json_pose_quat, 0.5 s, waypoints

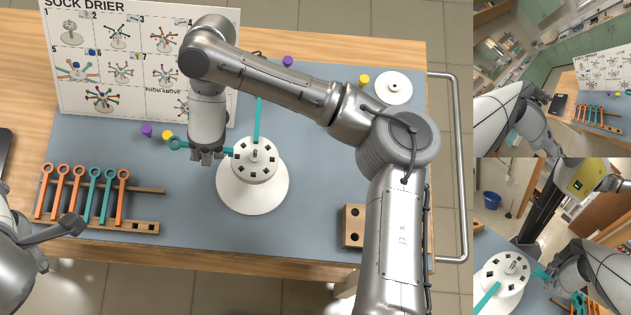R 570 -376 216, 1 1 -100, -69 72 0, 5, tips 17 38 135, 25 59 136, 6 60 135, -12 59 131. L 559 -49 483, 0 0 -100, -100 0 0, 104, tips 9 10 133, 25 -112 135, 6 -113 135, -11 -113 131. Base. Camera 258 -165 1165, 27 -23 -94, -64 -77 1
{"right": {"position": [0.570, -0.376, 0.216], "rotation": [0.006, -0.373, 0.928, 0.004], "gripper": 0.005, "thumb": [0.017, 0.038, 0.135], "index": [0.025, 0.059, 0.136], "middle": [0.006, 0.060, 0.135], "ring": [-0.012, 0.059, 0.131]}, "left": {"position": [0.559, -0.049, 0.483], "rotation": [0.000, -0.707, 0.707, 0.001], "gripper": 0.104, "thumb": [0.009, 0.010, 0.133], "index": [0.025, -0.112, 0.135], "middle": [0.006, -0.113, 0.135], "ring": [-0.011, -0.113, 0.131]}, "base": [0.000, 0.000, 0.000]}

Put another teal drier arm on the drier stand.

{"right": {"position": [0.567, -0.387, 0.195], "rotation": [-0.002, -0.413, 0.911, 0.001], "gripper": 0.000, "thumb": [0.018, 0.057, 0.128], "index": [0.023, 0.047, 0.131], "middle": [0.006, 0.055, 0.132], "ring": [-0.012, 0.057, 0.130]}, "left": {"position": [0.559, -0.050, 0.483]}}
